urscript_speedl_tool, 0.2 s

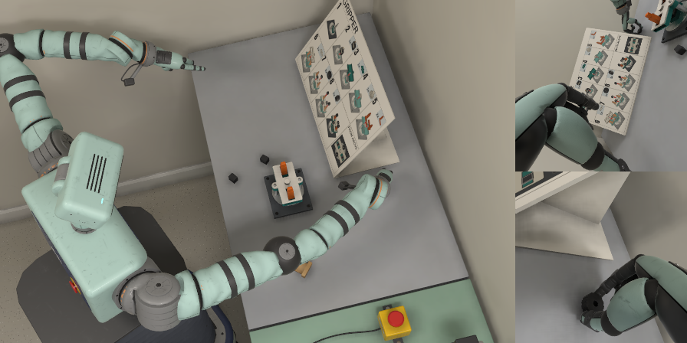R 207 1821 833, 0 100 0, 57 0 82, 10, tips 13 24 104, 13 56 105, 5 37 58. L -310 1615 1116, 32 89 33, -94 26 22, 61, tips 13 11 103, 13 -89 104, 5 -37 63. Base. Camera 1838, -6 89 44, 100 7 0

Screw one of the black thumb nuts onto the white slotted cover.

speedl(in_tool([0.004, -0.005, -0.065, 0.00, 0.00, 0.00]), a=5) # right
rq_move(255) # right
set_thumb([0.000, 0.000, 0.000]) # right
set_index([0.001, -0.010, 0.003]) # right
set_middle([0.000, 0.000, -0.013]) # right
speedl(in_tool([0.000, 0.000, 0.000, 0.00, 0.00, 0.00]), a=5) # left
rq_move(63) # left
set_thumb([0.000, 0.000, 0.000]) # left
set_index([0.000, 0.000, 0.000]) # left
set_middle([0.000, 0.000, 0.000]) # left
set_base([0.000, 0.000, 0.00])
